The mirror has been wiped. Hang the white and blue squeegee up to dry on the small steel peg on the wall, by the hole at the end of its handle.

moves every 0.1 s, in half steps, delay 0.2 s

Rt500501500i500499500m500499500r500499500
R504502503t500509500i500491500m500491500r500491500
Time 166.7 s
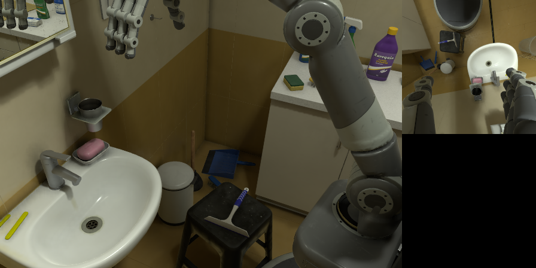C538 R476578444500600500437500423152t500408676i530590678m500590678r470590678e556559415

R509508506t500512500i500488500m500488500r500488500
R522516512500504500500t500510499i500489499m500489499r500489499
R533524517500508500500t500508499i500490499m500490499r500490499
R546534525500518502500t500507500i500489500m500489500r500489500
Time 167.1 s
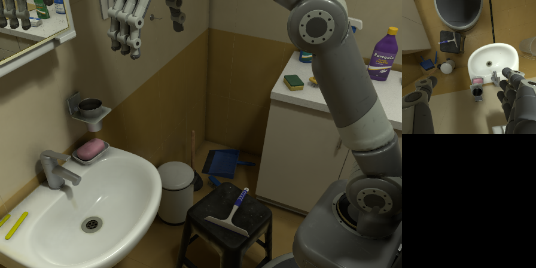C538 R479580446500600500436500424136t500419676i530578678m500578678r470578678e560557414

R555546531500532502500t500507500i500488500m500488500r500488500
R561552534498546500500t500507500i500488500m500488500r500488500
R559554532498556500500t500507499i500488500m500488500r500488500
R555552531498562500500t500508499i500488500m500488500r500488500
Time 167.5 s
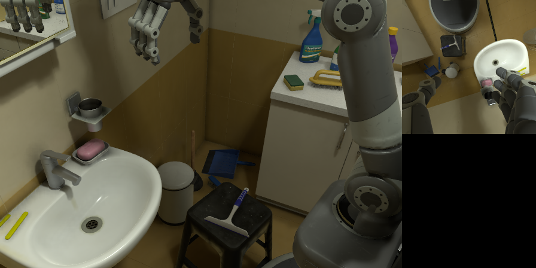C538 R490590452500600499420500441113t500427676i530564678m500564678r470564678e575550411

R553550531500562500500t500509499i500488500m500488500r500488500
R549554530500562500500t500510500i500488500m500488500r500488500
R550556528498562500500t500511500i500488500m500488500r500488500
R548556528498562500500t500511500i500488500m500488500r500488500
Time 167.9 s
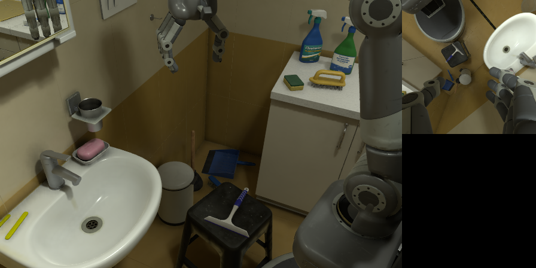C538 R502602459499600499401499484089t500436676i530549678m500549678r470549678e584547407

R546556527498562500500t500511500i500488500m500488500r500488500
R546558525498562500500t500511500i500495500m500495500r500495500
R544560525498562500500t500512500i500495500m500495500r500495500
R542562525498562500500t500512500
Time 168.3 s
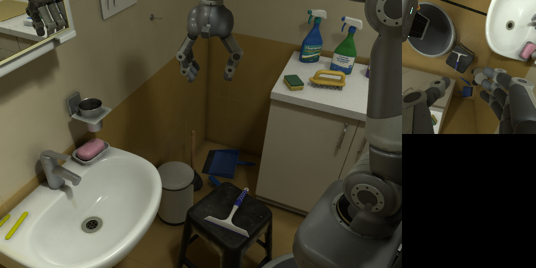C538 R512615465499600497405500531064t500449676i530536678m500536678r470536678e590545404

R540564524498562500500t500512500i500497500m500497500r500497500
R540564524498562498500t500502500i500498500m500498500r500498500
R539564522498560498500t500508498i500494499m500494499r500494499
R537566521498562498500t500502500i500499500m500499500r500499500
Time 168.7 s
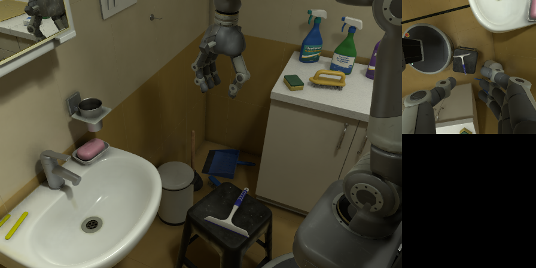C538 R521629470498600496430501572049t500461676i530533678m500533678r470533678e592545404

R535568521498562500500t500510498i500496499m500496499r500496499
R533570519498562500500t500502501i500502501m500502501r500502501
R531570516496562497500
R529570518496562497500i500503500m500503500r500503500
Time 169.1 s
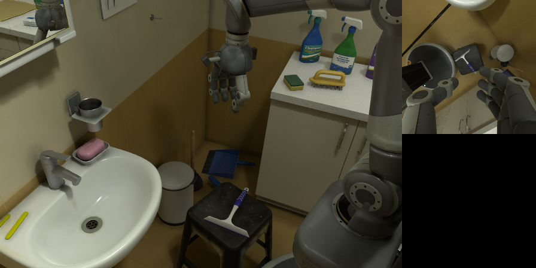C538 R529644475497600495471504596040t500467675i530530678m500530678r470530678e591545406

R527572518498560498500
R528572516498560498500
R526572513498562498500
R522574512496562497500
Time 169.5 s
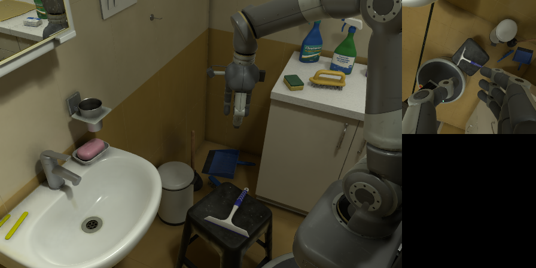C538 R535660479497600494518506598044t500465676i530533678m500533678r470533678e588547411

R520574512496562497500
R520574512499562496500
R518576510499562496500
R515576507499562496500
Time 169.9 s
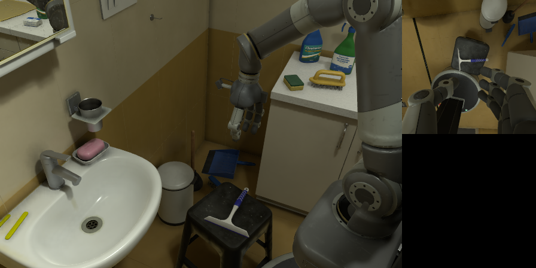C538 R540677481497600493562508578044t500465676i530533678m500533678r470533678e582549418

R515576507496562497500
R515576507496562497500
R513578507497560495500
R509578504497560495500
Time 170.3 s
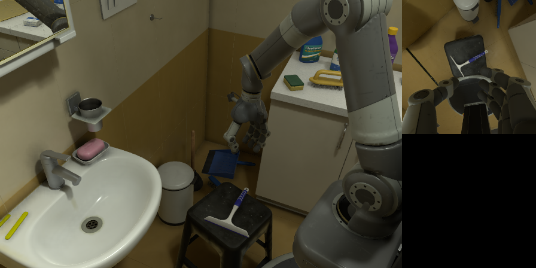C538 R543694483496600491591507541044t500465676i530533678m500533678r470533678e574555426

R507578504499562496500
R507578504499562496500
R506580501497560495500
R504584501497556495500
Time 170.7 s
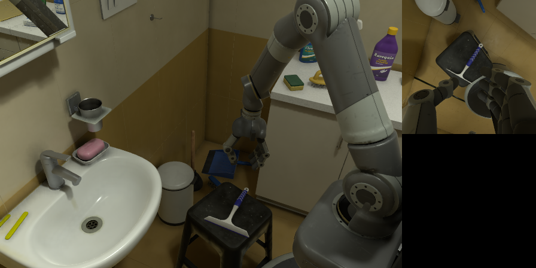C538 R545712484496599491600504495044t500465676i530533678m500533678r470533678e564563435

R502588498499548496500
R502580498498534498500
R500566498500518500500
R500546498500508500500
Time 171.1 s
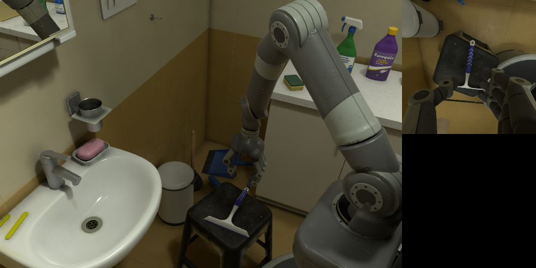C538 R546731484496599489591500459044t500465676i530533678m500533678r470533678e555575445

R498528498
R500514500
hold
hold
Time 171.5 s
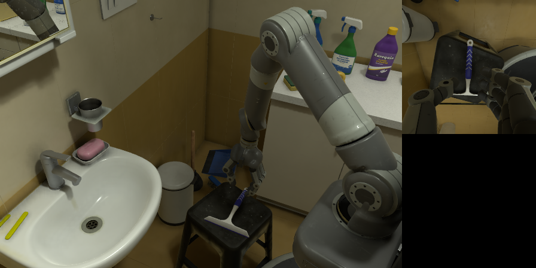C538 R546738484495599489590499456044t500465676i530533678m500533678r470533678e554580449

hold
hold
R500508498e505502507
R498518498e504510513
R499534496
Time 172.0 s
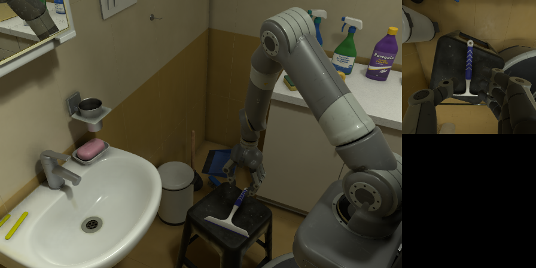C538 R546739483495599490590500456044t500465676i530533678m500533678r470533678e554580450

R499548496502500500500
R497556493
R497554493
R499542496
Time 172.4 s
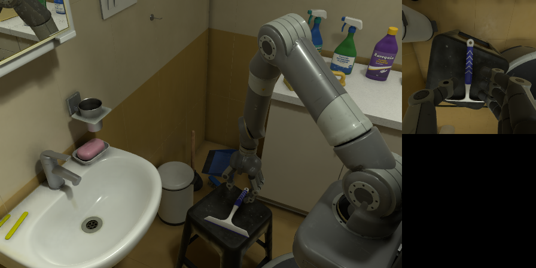C538 R545749482495599490590500456044t500465676i530533678m500533678r470533678e553587455

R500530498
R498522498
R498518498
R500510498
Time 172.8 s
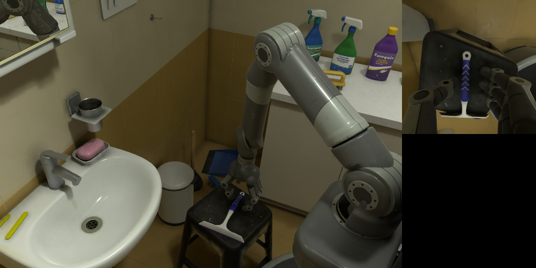C538 R545756482495599490590500456044t500465676i530533678m500533678r470533678e553593459

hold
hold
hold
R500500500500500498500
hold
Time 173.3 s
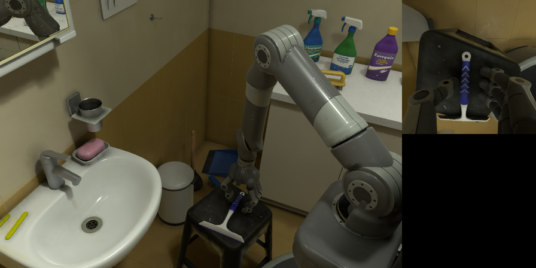C538 R545758481495599490590500456044t500465676i530533678m500533678r470533678e553594460

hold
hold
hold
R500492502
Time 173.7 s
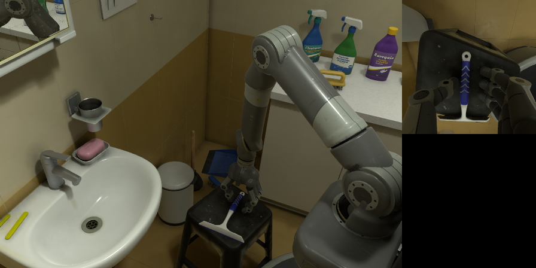C538 R545758481496599490590499456044t500465676i530533678m500533678r470533678e552594459

R500482502
R502466502
R502452500
R494440497
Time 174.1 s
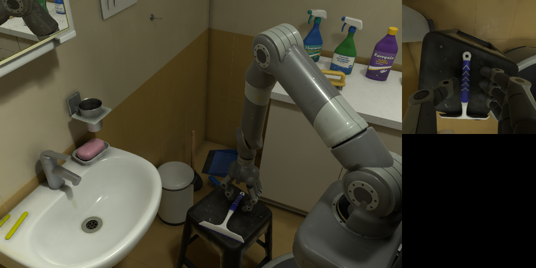C538 R545754482496599491590499456044t500465676i530533678m500533678r470533678e552591457

R490444490
R482480480
R477522473
R482546476
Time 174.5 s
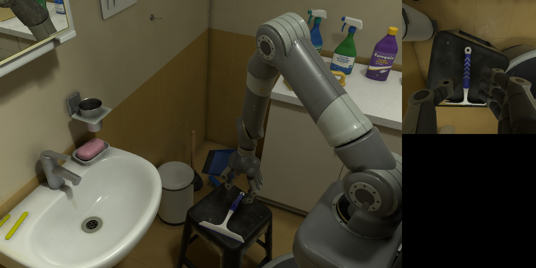C538 R543744480496599491590500456044t500465676i530533678m500533678r470533678e551583450

R491550486
R497544493500502502500
R499532496
R498522498
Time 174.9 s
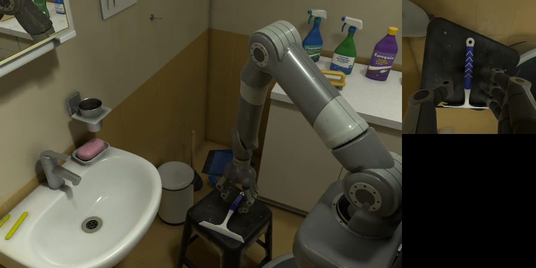C538 R540754476496599490590499456044t500465676i530533678m500533678r470533678e549591454

R498516500e505512515
R500508498
hold
R500500500
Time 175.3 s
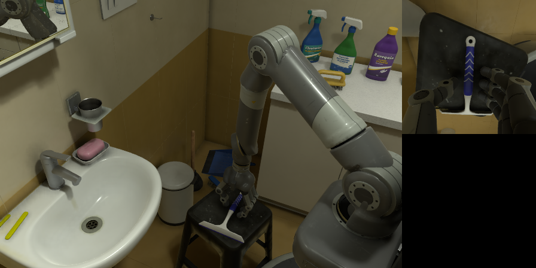C538 R540758476495599490589500455044t500465676i530533678m500533678r470533678e549593457

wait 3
Rt500505500i500496500m500496500r500496500
hold
Rt500505500i500496500m500496500r500496500
Rt500505500i500496500m500496500r500496500
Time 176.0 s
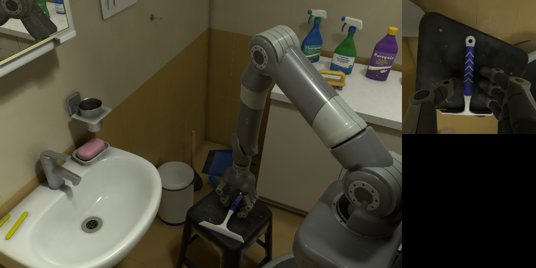C538 R540758476495599490589500455039t500468676i530530678m500530678r470530678e549593457

Rt500505500i500496500m500496500r500496500
Rt500505500i500496500m500496500r500496500
Rt500505500i500496500m500496500r500496500
Rt500505500i500496500m500496500r500496500
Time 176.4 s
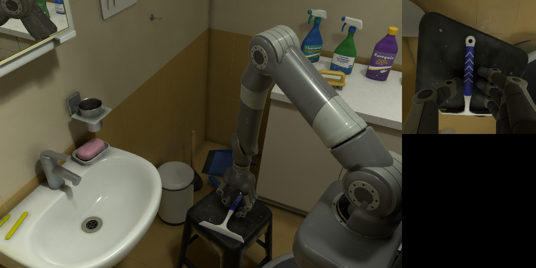C538 R540758476495599490589500455029t500474676i530526678m500526678r470526678e549593457

Rt500505500i500496500m500496500r500496500
Rt500505500i500496500m500496500r500496500
Rt500505500i500496500m500496500r500496500
Rt500500499i500496500m500501500r500496500
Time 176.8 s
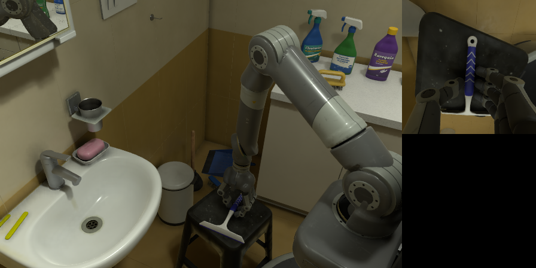C538 R540758476495599490589500455019t500479676i530521678m500522678r470521678e549593457

Rt500502499i500501500m500499500r500501500
Rt500510497i500497499m500496499r500497499
Rt500518493i500493497m500491497r500493497
Rt500522490i500489496m500488496r500489496
R500500500
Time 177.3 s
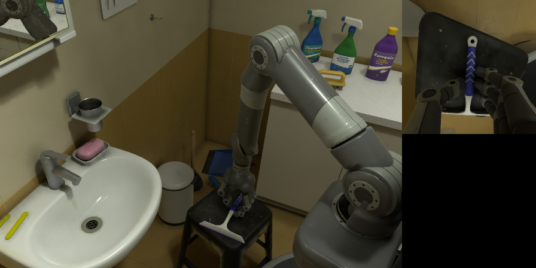C538 R540758476495599490589500455016t500481676i530520678m500521678r470520678e549593457

Ri500489496r500489496
Rt500520491m500488496
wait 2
R500492500
R500482500
R500470500
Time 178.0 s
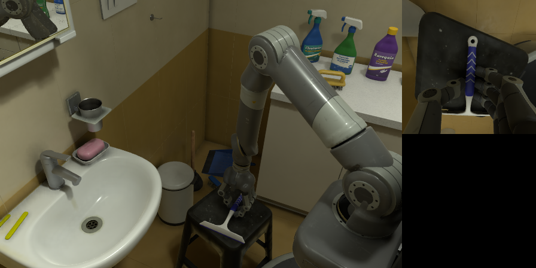C538 R540758476495599490589500455015t500482675i530520677m500521678r470520677e549593457

R500458502
R497440504502496502500
R496426507503494505500
R494410509504486509500
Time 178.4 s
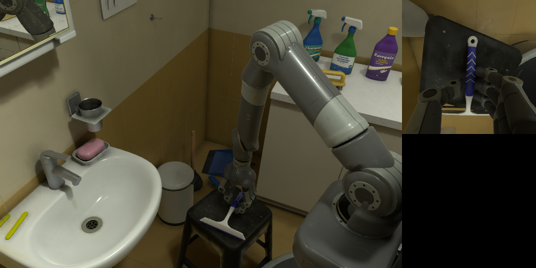C538 R540750476495599491590500456015t500482675i530520677m500521678r470520677e551585452

R491400513509478516500
R490396518514472521500
R488398522516468523500
R485398526518466524500
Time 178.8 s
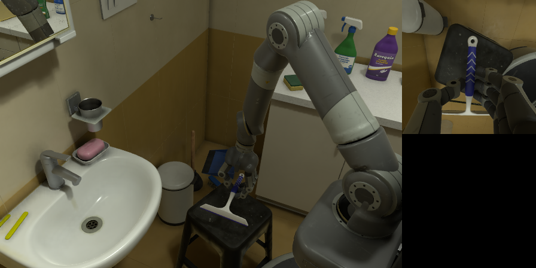C538 R538729478486599496594512468015t500482675i530520677m500521678r470520677e564568443

R482398529522466525500e600446467
R479400533524466525500
R479402537524468523500
R477404536524468521500
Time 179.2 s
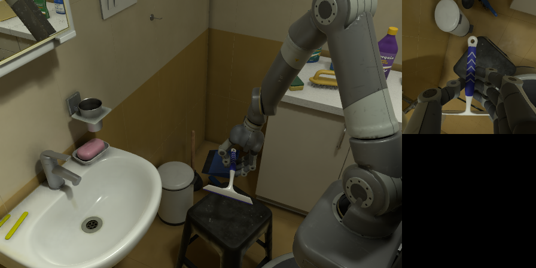C538 R534707484469595506595532496015t500482675i530520677m500521678r470520677e585556435

R476406540526468521500
R473408544529470520500
R473410546531472520500
R470410549533472519500
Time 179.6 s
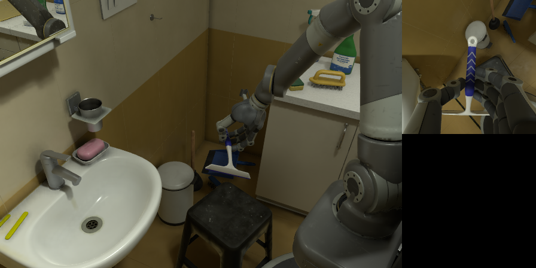C538 R529685493452586514586544527015t500482675i530520677m500521678r470520677e596550427

R470412551533472517500
R467414553535474517500
R467418553537476518500
R466418557538478516500
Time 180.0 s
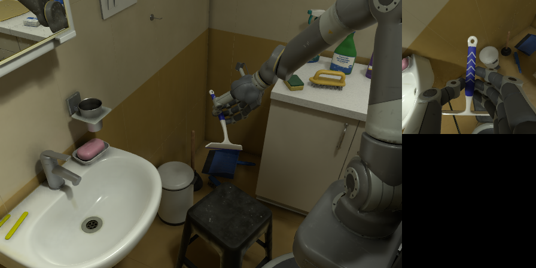C538 R521665504437574523571543555015t500482675i530520677m500521678r470520677e600548422

R464420560540478514500
R462422560540480514500
R463426562540482514500
R463428566542484512500
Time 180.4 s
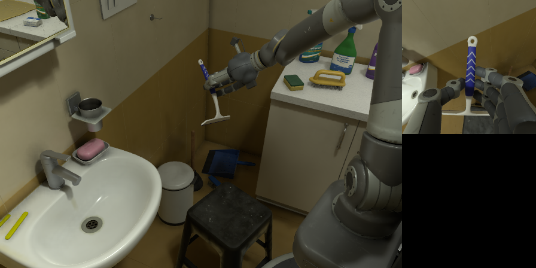C538 R513647517425559531556531577015t500482675i530520677m500521678r470520677e602549425

R462430568542486512500e514518542
R461436564537488511500
R466446561527494507500
R470458551517496505500
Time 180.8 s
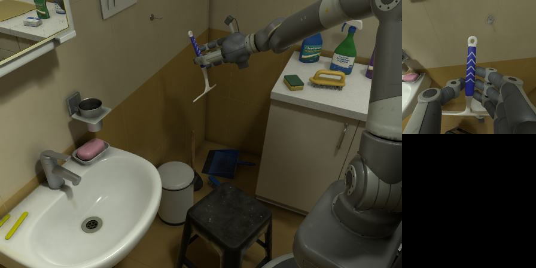C538 R504631532417541537544509589015t500482675i530520677m500521678r470520677e604553433

R476468540509498504500
R486478528
R491488517t500519492
R496494507
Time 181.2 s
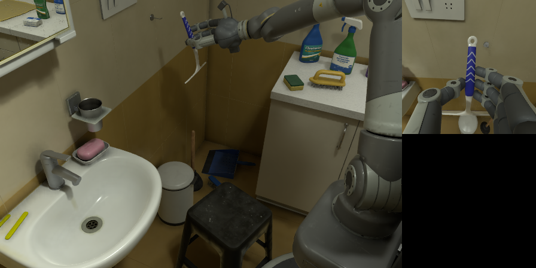C538 R498622542414535538541500591015t500482675i530520677m500521678r470520677e603556439

hold
hold
R500500500502500500500
hold
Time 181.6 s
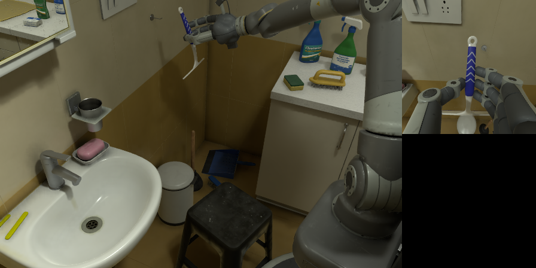C538 R498621544414534538541500591015t500482675i530520677m500520678r470520677e603556440

hold
hold
R497502504
R496504509
R492508519498500498500
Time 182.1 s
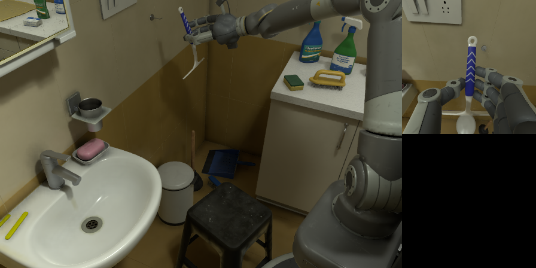C538 R498621544414534539541500591015t500482675i530520677m500520678r470519677e603556440

R491512527497500495500
R487516536496502491500
R483518544494502487500
R478518549493502482500
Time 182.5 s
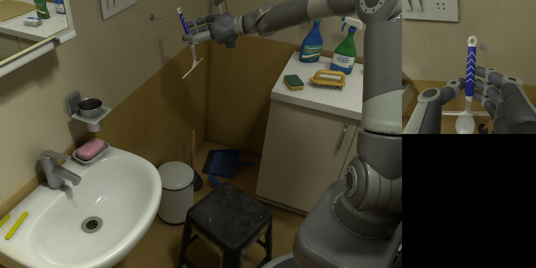C538 R496623549415537538541500591015t500482675i530520677m500520678r470519677e600559445

R478520551492502480500
R477520542493502482500
R479518535496502487500
R481512525499502494500
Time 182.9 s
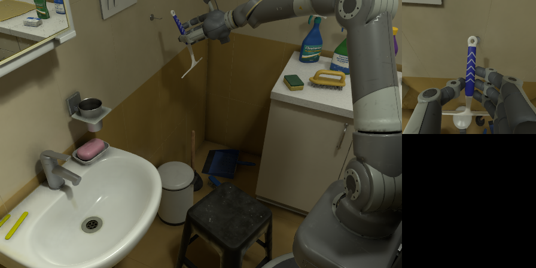C538 R491628559421550536542500591015t500482675i530520677m500520678r470520677e590565452

R485510515
R488508508500500498500
R491504504
R493502503
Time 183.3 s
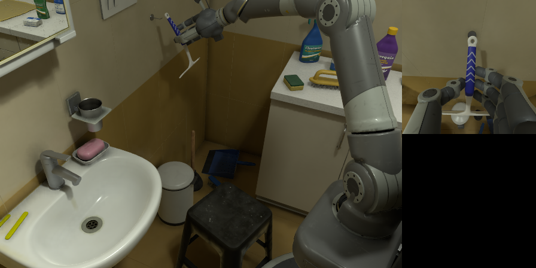C538 R487631564424554536542499591015t500482675i530520677m500520678r470520677e585569455

R500500502500502500500
hold
hold
hold
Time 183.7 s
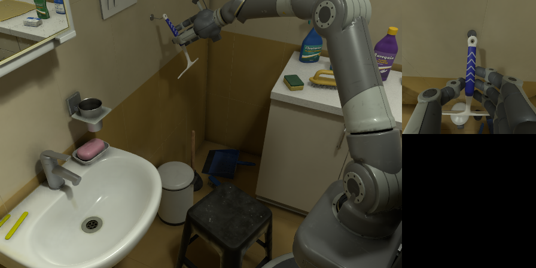C538 R486632565424554536543499590015t500482675i530520677m500520678r470520677e584570455

R498502500
R496502501
R491506504
R489508506500500502500
R486508507499500504500
